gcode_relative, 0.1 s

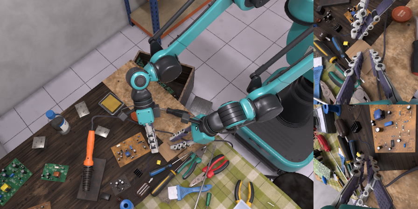R 802 -220 41, 32 56 -76, -52 -57 -64, 7. L 739 -178 42, 50 -41 -76, -64 -77 -1, 20. Camera 966 78 987, -26 -39 -88, -73 67 -8

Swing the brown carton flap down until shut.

T1 G91 G1 X-1.4 Y-0.5 Z-2.9 A0.0 B0.0 C0.0 S8.4
T2 G91 G1 X0.0 Y0.0 Z0.0 A0.0 B0.0 C0.0 S19.8
